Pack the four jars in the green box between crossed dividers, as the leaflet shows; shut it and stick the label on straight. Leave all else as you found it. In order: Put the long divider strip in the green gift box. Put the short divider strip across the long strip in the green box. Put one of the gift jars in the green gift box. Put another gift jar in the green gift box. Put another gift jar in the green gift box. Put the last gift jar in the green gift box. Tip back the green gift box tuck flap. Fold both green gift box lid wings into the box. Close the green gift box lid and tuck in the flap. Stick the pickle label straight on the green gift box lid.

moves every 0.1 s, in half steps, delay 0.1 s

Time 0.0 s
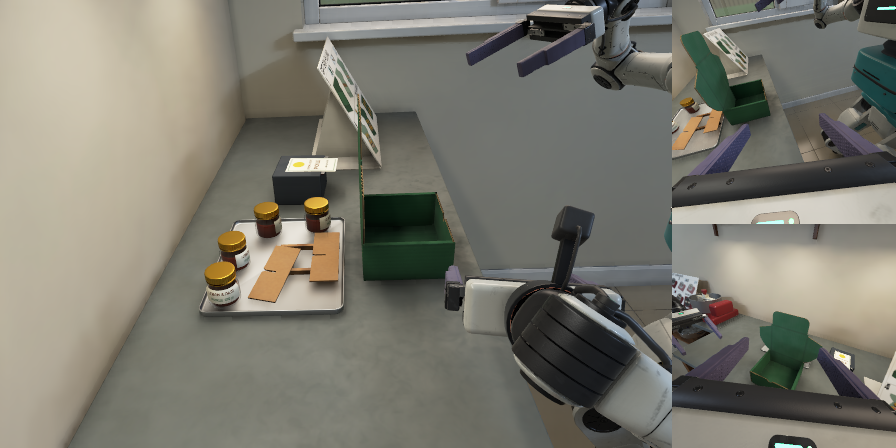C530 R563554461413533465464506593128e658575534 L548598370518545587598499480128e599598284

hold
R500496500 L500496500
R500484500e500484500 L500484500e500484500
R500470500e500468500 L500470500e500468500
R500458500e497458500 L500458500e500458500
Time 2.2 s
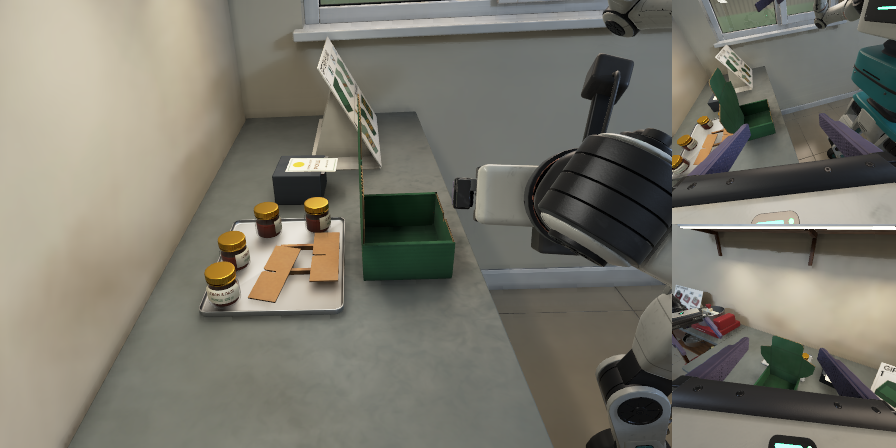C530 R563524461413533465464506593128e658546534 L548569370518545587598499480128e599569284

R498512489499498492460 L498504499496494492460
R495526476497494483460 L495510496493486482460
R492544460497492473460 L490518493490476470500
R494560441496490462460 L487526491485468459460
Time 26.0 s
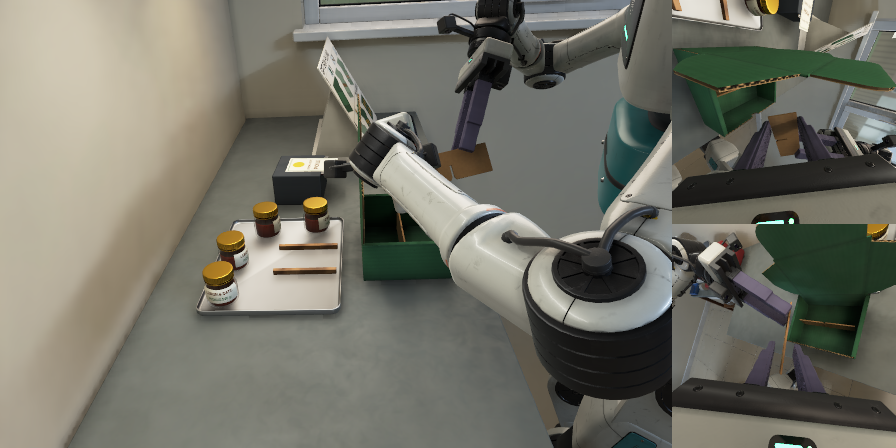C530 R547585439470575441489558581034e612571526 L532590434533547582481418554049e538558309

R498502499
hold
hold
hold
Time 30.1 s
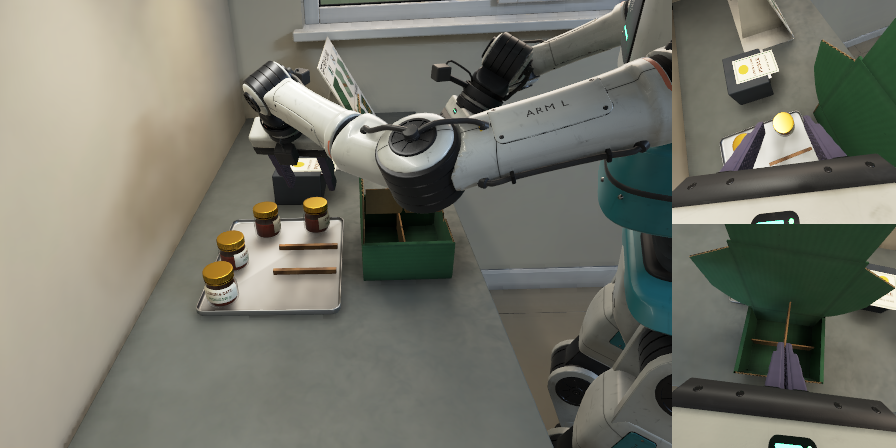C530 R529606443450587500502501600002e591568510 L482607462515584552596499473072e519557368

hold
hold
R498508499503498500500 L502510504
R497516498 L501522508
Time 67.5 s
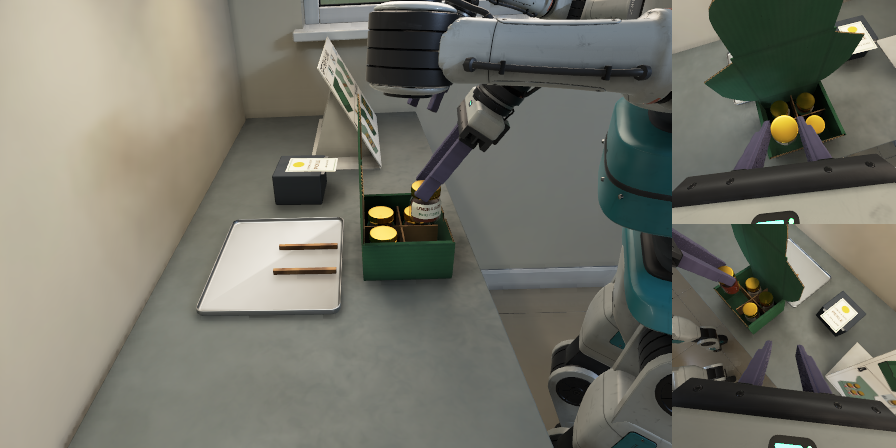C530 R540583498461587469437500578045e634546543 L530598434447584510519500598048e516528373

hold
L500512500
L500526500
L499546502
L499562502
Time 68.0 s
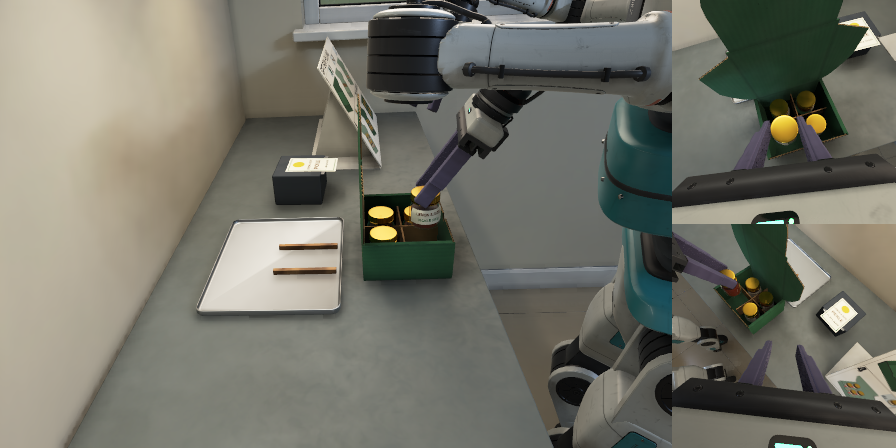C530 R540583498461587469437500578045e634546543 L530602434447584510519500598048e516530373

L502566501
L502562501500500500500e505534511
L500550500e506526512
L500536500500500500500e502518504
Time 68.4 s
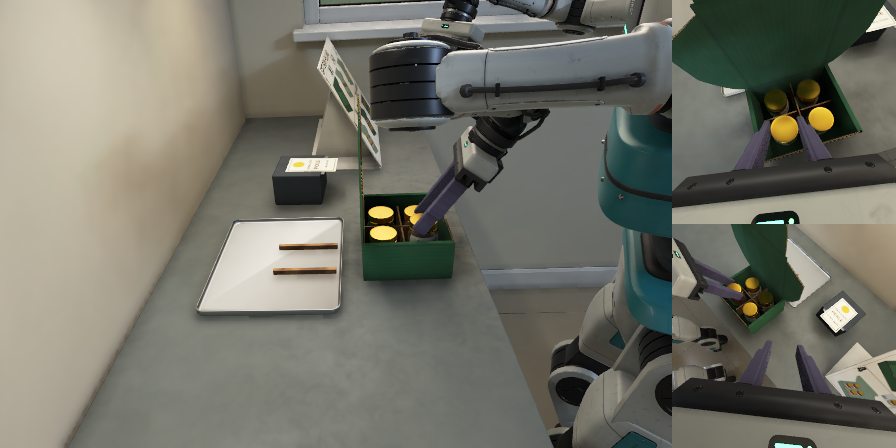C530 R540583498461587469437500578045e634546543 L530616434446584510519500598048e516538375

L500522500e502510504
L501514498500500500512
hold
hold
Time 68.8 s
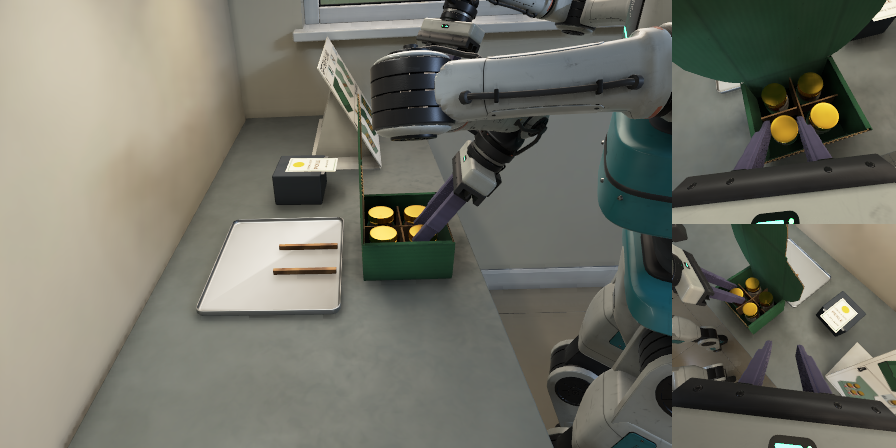C530 R540583498461587469437500578045e634546543 L530621434446584510518500598048e517541376

hold
hold
hold
hold
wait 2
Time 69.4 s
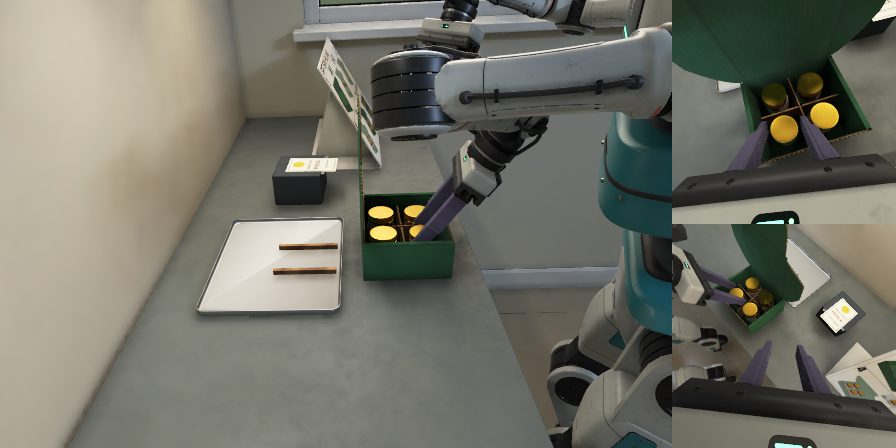C530 R540583498461587469437500578045e634546543 L530621434446584510518500598060e517541376

hold
L502490501
L503478500
L507460498500502497500
L511446495498506493500
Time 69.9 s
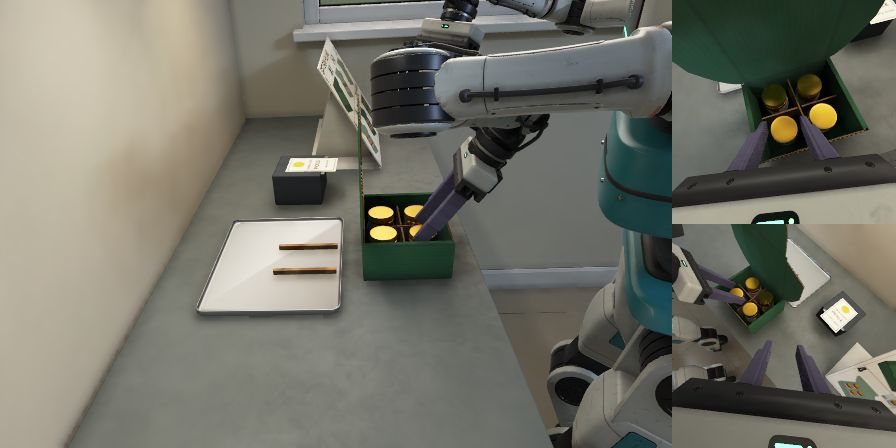C530 R540583498461587469437500578045e634546543 L531618434446584510519500598060e517540376

L515438493497514488500
L516438492495522484480
L515444489493526480500
L515456489492524477500
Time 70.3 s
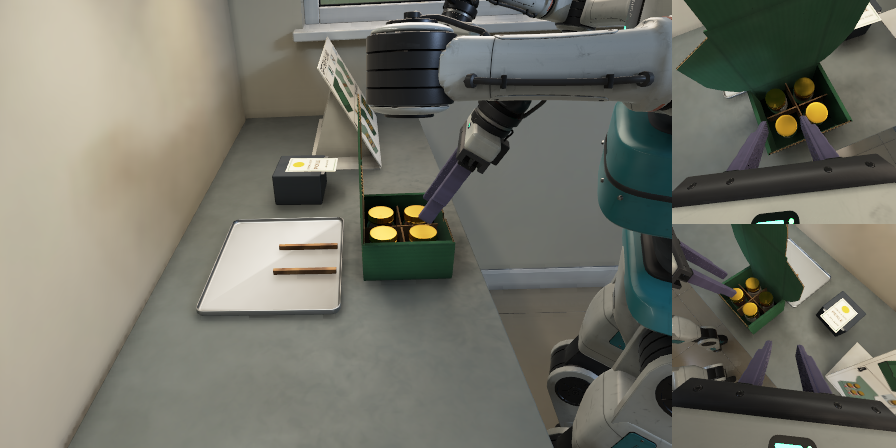C530 R540583498461587469437500578045e634546543 L534606433455588513529501596060e515532369

L513470492496518482500
L508482496498512489500
L504490498499506494500
L500496500498502499500
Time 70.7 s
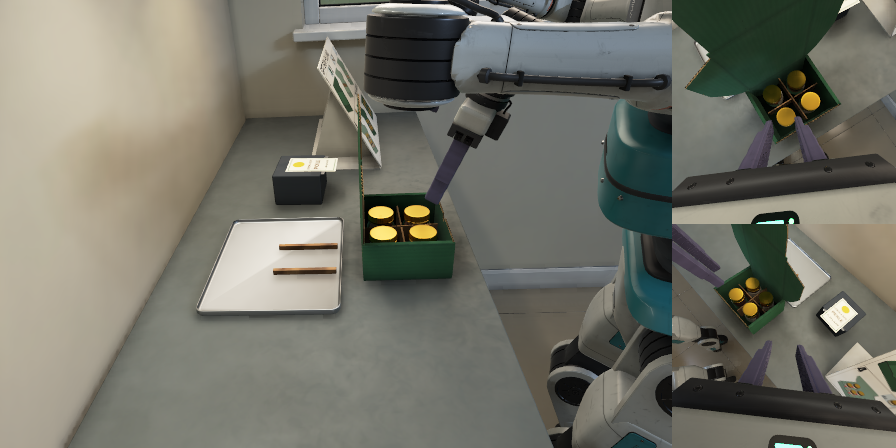C530 R540583498461587469437500578045e634546543 L536598431468594515542500591040e515527360

L500500500
hold
B499500501
B492500511
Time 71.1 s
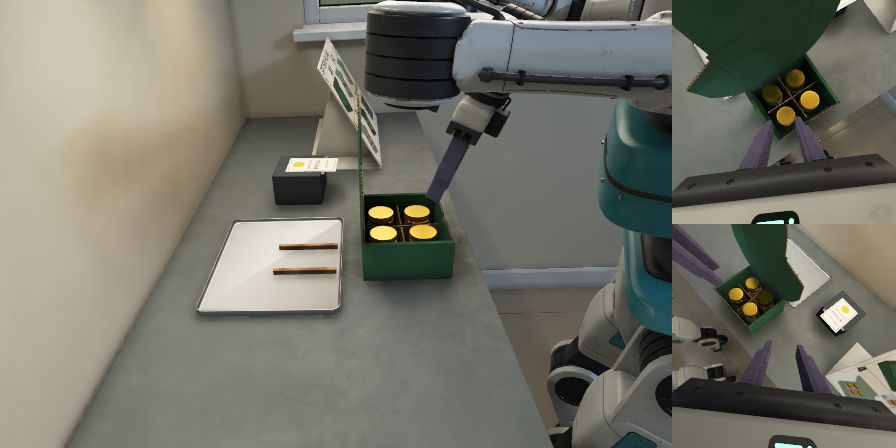C530 R540583498461587469437500578045e634546543 L536598431469594515543500590040e515527360

B480499528
B469499545
R504496495 B463499553
R500498497 B463498552
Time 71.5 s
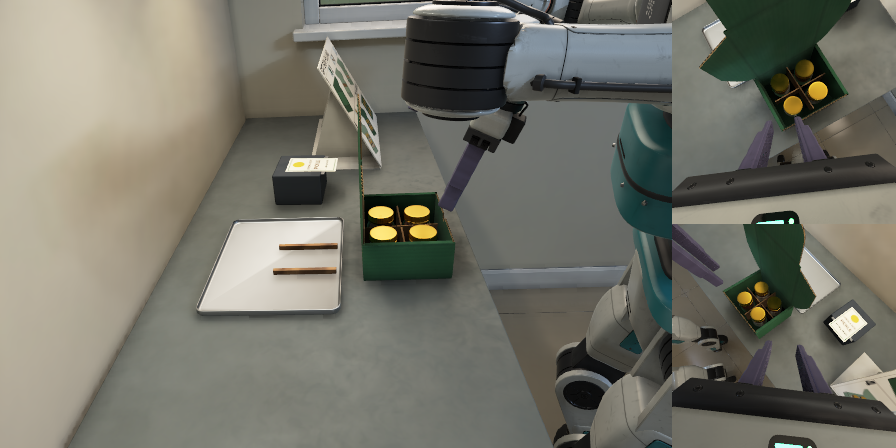C530 R540583488464587466431500572045e631546540 L542598421468594512536500593040e525527348

L500500500 B471498542
B484499524
R498502503
R498504503 L495502504
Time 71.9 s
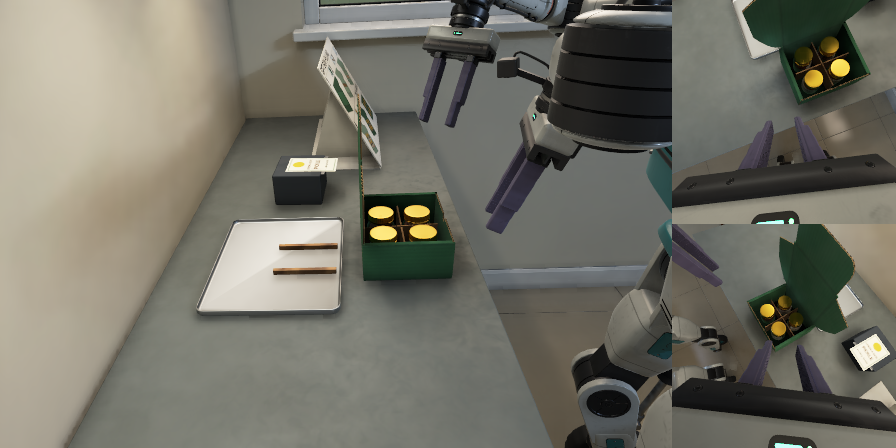C530 R543582471468587462423499563045e625546534 L553598405466594508524500597040e546527331

hold
hold
L501500498
hold
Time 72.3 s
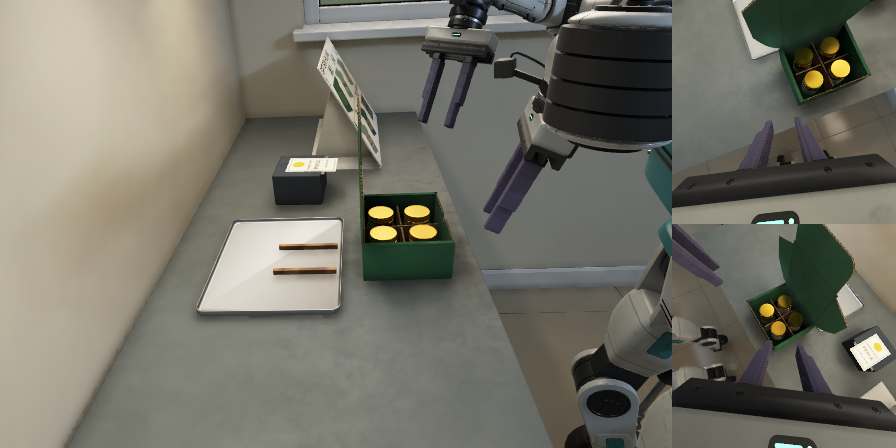C530 R542583472468587462423500564045e626546535 L552598406467594508524500597040e545527331

hold
hold
R492498501504496498491 L490494503503506502500
R478498503508490496500 L478486506505514506500
R456494505515482493500 L462474512508524509500
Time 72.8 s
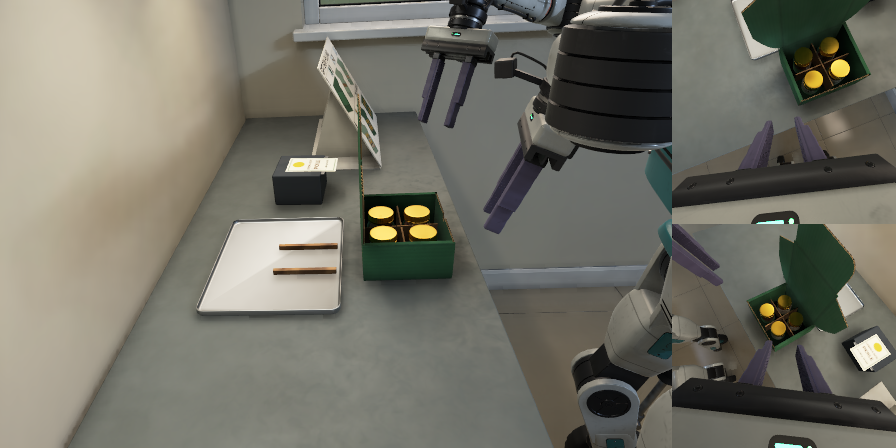C530 R542583472469587462422500563045e624546534 L552598406466594510526499597040e545527330

R440490508519474491500 L447462518513534512500
R424486509524466491500 L435454521517542515500
R415486512527460490500 L429452522520546517500
R413490513527458490500 L425454522523546517500
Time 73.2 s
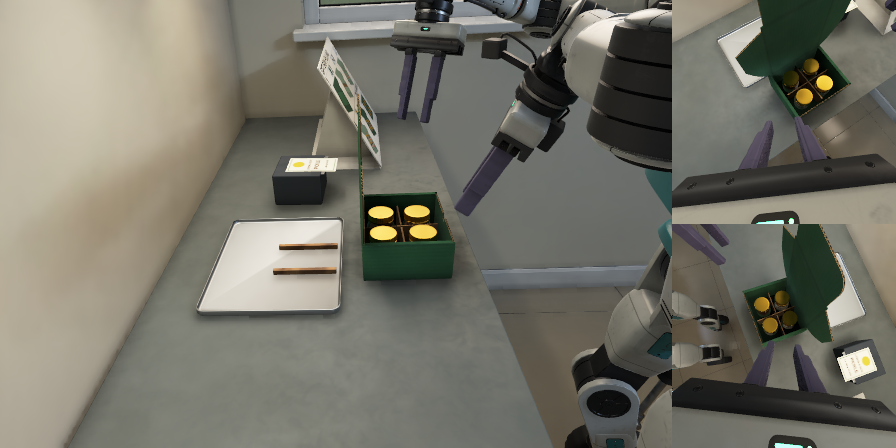C530 R530581474482593469411498546036e606543525 L541590409463589526549494587040e549525319

R417496511526460492500 L427458518521546515500e537510430
R427504511524462495500 L427460516523546517500e535510442
R442512512522466497500 L427462516525548516500
R458514509517476497500 L432462515525548516500
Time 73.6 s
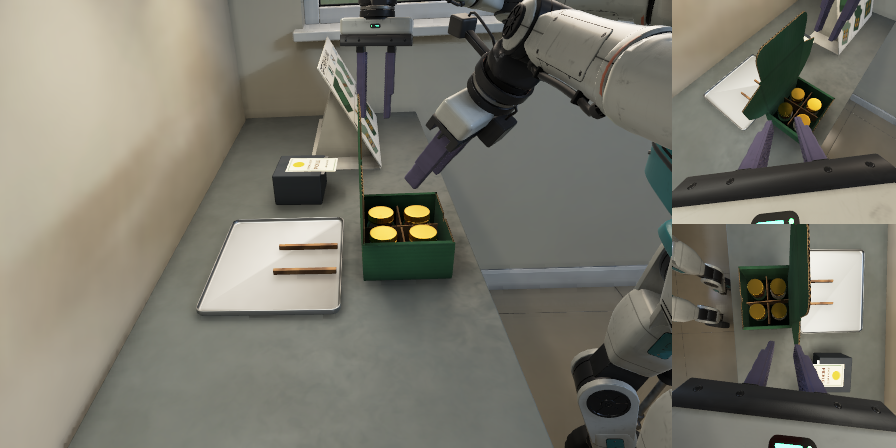C530 R512580477497598483401500517036e585533504 L525581414467578553576489564040e556527304

R474510505511486498500 L437462518523546517500
R486506505506492502500 L448460524523546517500
R493502502503498502500 L459458529524548518500
L467460528521544518500
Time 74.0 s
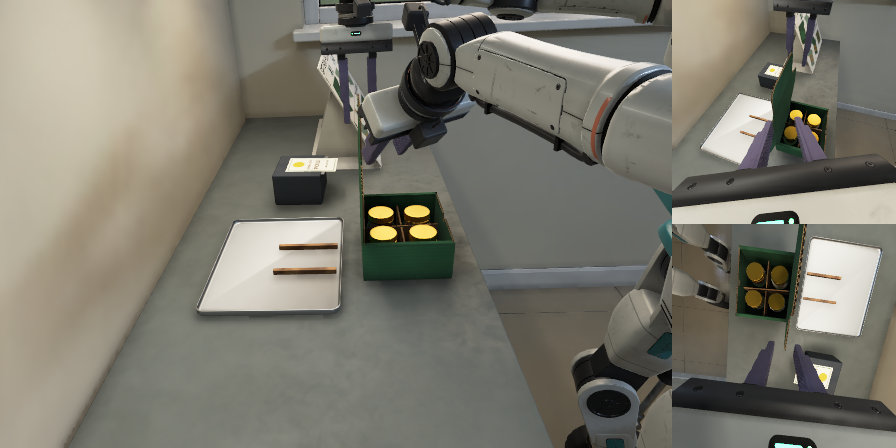C530 R506582478501600491400501504036e579529492 L511572418482564575594490532040e557533301

L475466527518538516500
L483474520515530511500
L489484512510518507500
L495492506504508505500
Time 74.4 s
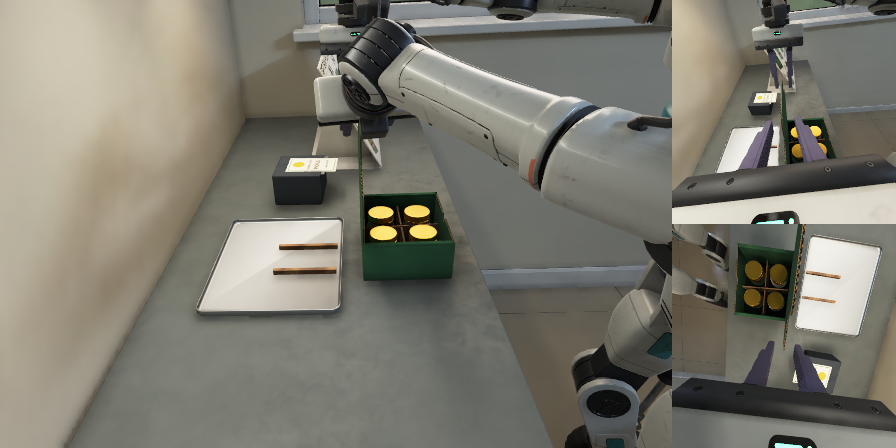C530 R506582478500600491400501504036e579529492 L506565424500552586600497502040e553540308

hold
hold
L500500500500500500500
hold
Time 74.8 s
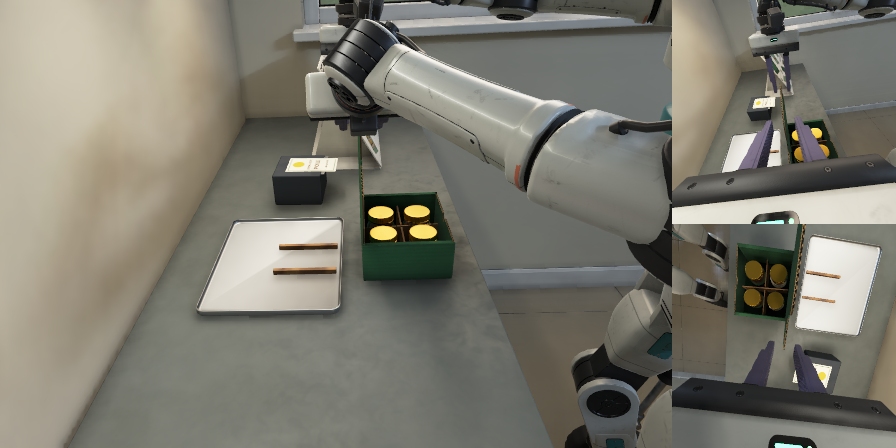C530 R506582478500600491400501504036e579529492 L505563424502550586600499499040e553540310

L500502500
L501506508501500498500
L501508518501500496500
L500514530501500496500
L500520537501500496500
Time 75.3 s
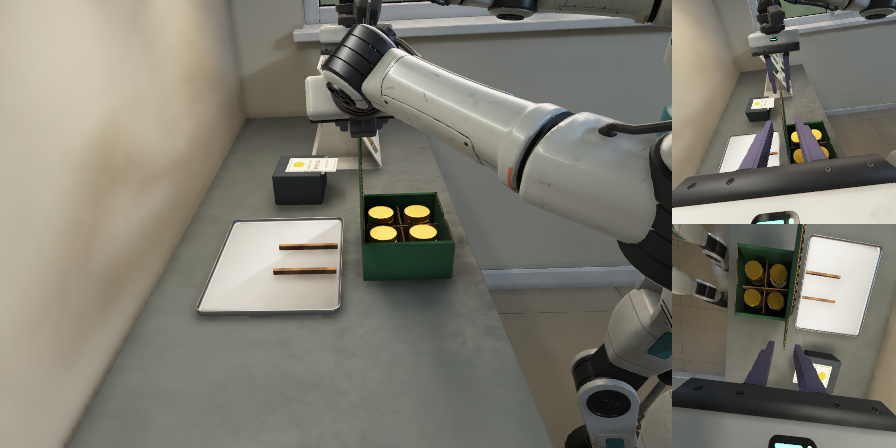C530 R506582478500600491400501504036e579529492 L505565427503550587600497498040e552541311

L501520533
L499514522
L500506510
L500502503
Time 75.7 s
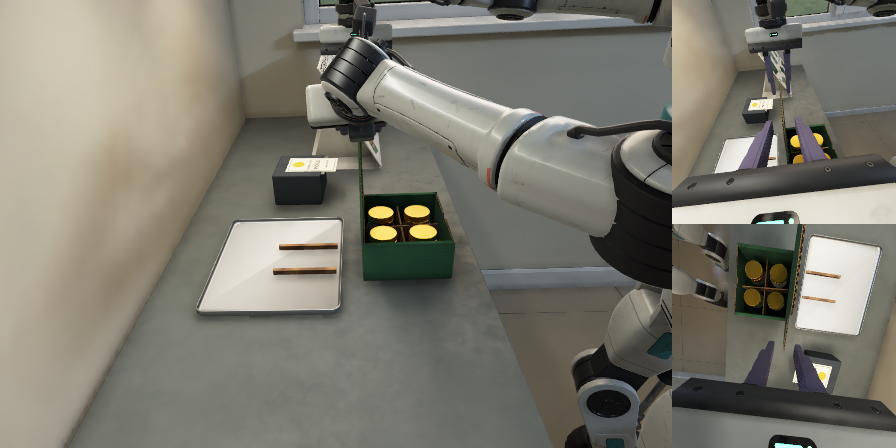C530 R506582478500600491400501504036e579529492 L505568433504549587600495498040e550543316

hold
L500500500500500500460
hold
hold
hold
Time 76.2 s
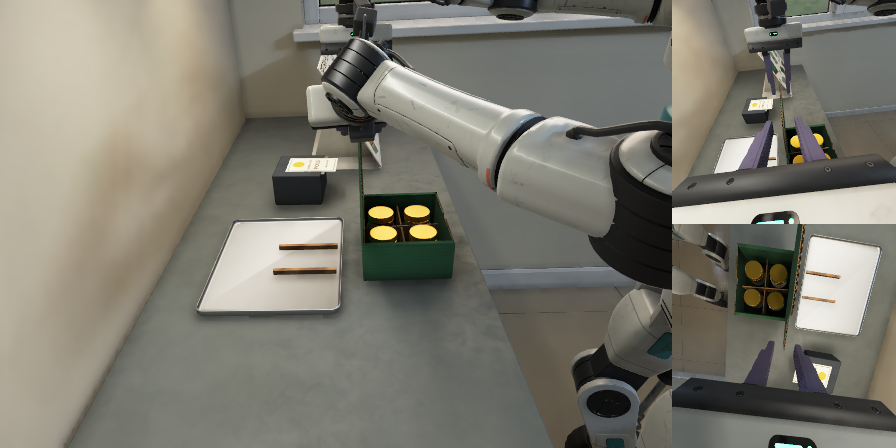C530 R506582478500600491400501504036e579529492 L505569433504549587600496498036e550543317

hold
hold
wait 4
L497498500
hold
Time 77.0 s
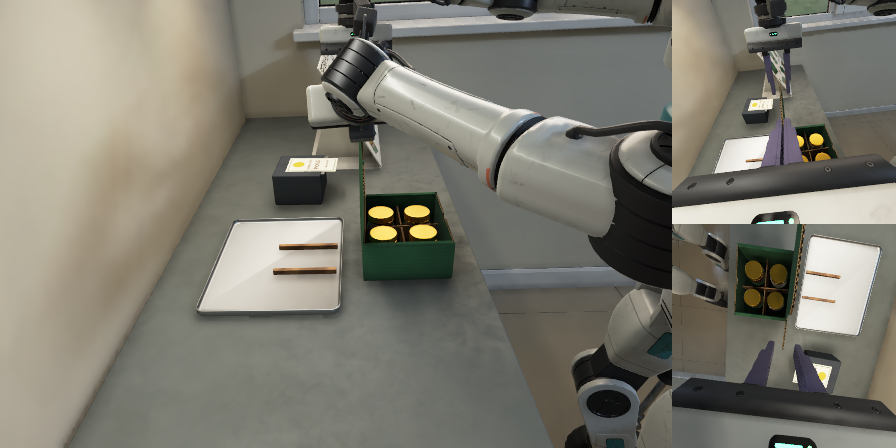C530 R506582478500600491400501504036e579529492 L505569433504549587600496498002e550543317

hold
hold
L504498501498500509500
L507500500499500519500
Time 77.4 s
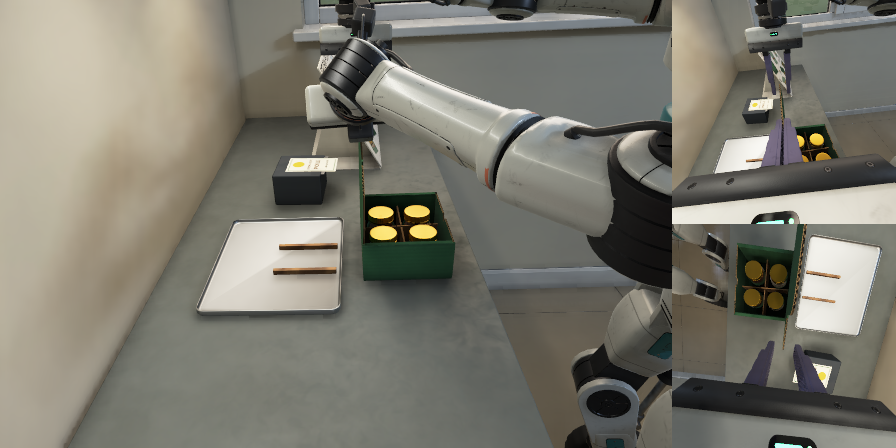C530 R506582478500600491400501504036e579529492 L505569433504549587600496498002e550543317

L513502499499500532500
L517502500498500543500
L520504500498500550500
L519508501497500555500e518484466
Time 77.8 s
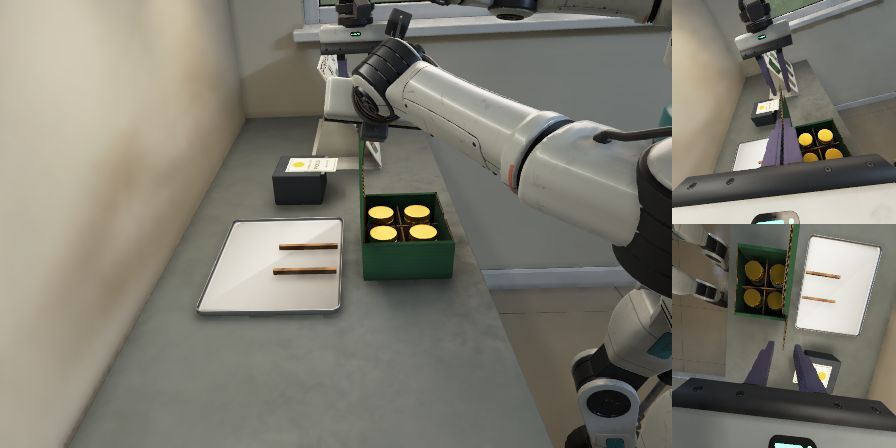C530 R506582478500600491400501504036e579529492 L508569433492549587598518498002e552542311

L517510500499498556500e516482472
L517512500497500555500e514496478
L516514502497500552500e516532482
L512514501498500550500e519562491
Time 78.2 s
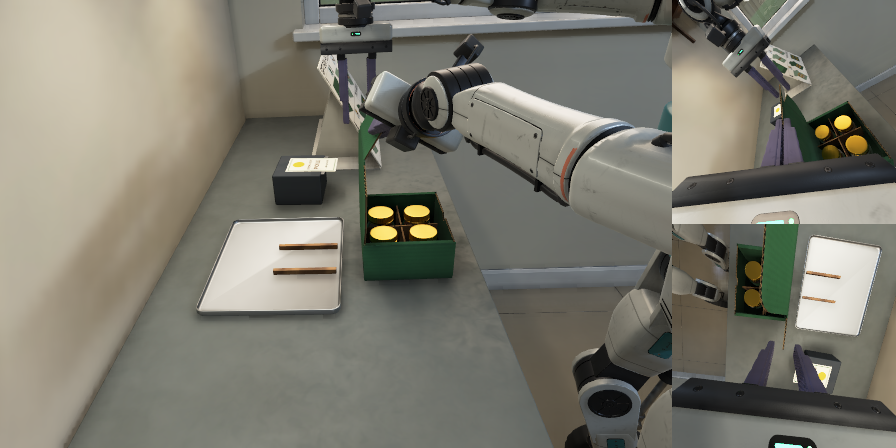C530 R506582478500600491400501504036e579529492 L512570433473541587583556499002e556541304

L509516502498500553500
L509518502499500556500
L509518502500500554500e540598502
L508518503499500552500e548600508
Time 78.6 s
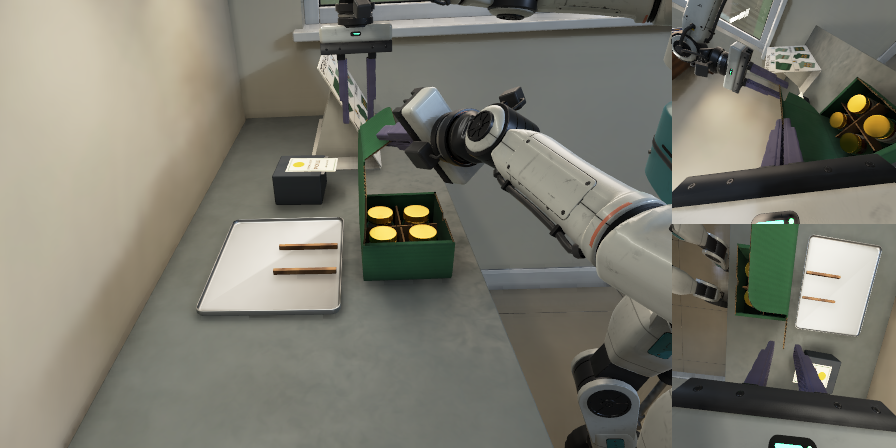C530 R506582478500600491400501504036e579529492 L515573433459527587554584499002e562557302

L505514504500502540500e546582512
L500510503500500527538e538562513
L497506500499500514500e525540511
hold
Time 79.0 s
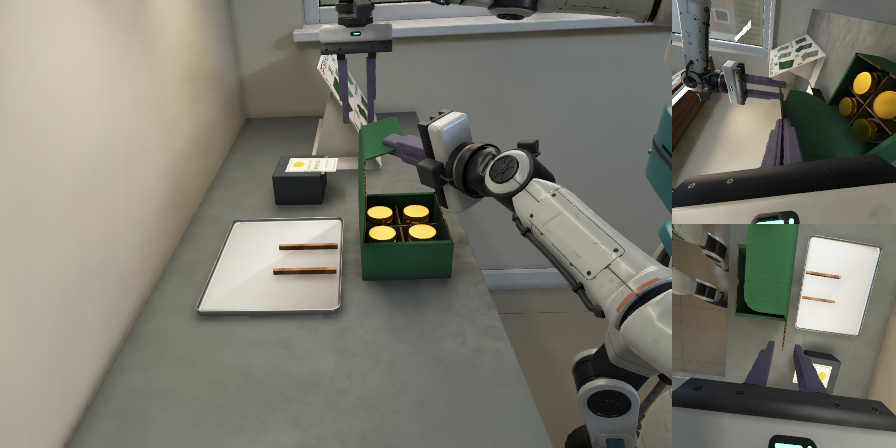C530 R506582478500600491400501504036e579529492 L517576433453513588526596500002e572574303

L497506500500498500500
hold
L500504500
hold
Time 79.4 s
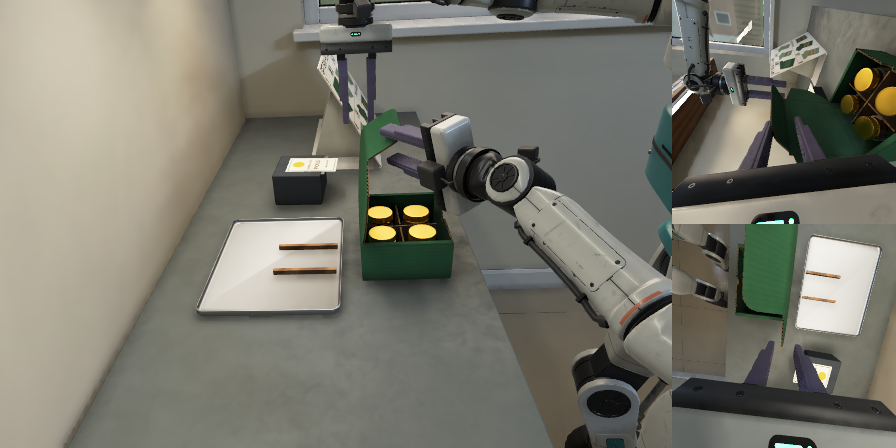C530 R506582478500600491400501504036e579529492 L517576433453512587524597500040e574577304

hold
L502498491499500494500
L507494480498500489500
L512488467498500479500e502468467
L515484456497498470500e504462464
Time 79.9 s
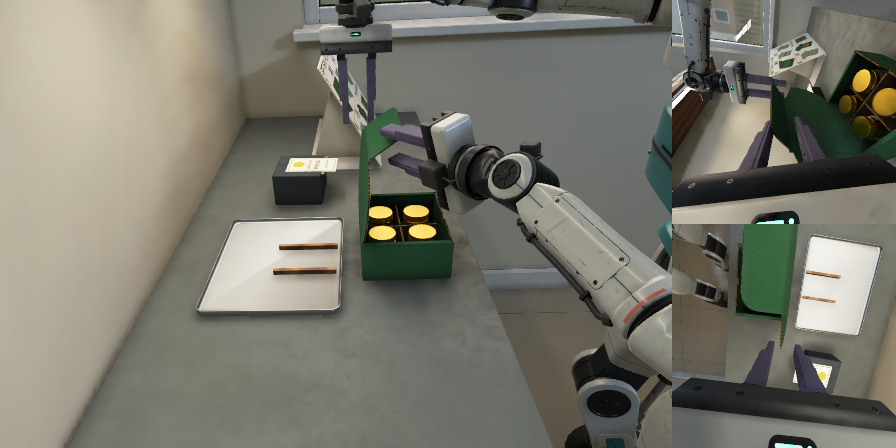C530 R506582478500600491400501504036e579529492 L517576431453514587528596499040e573575302

L508486456492494464500e494454471
L498496462484488461496e478450486
L487506473475484459500e460458510
L480514480470480460500e448468534
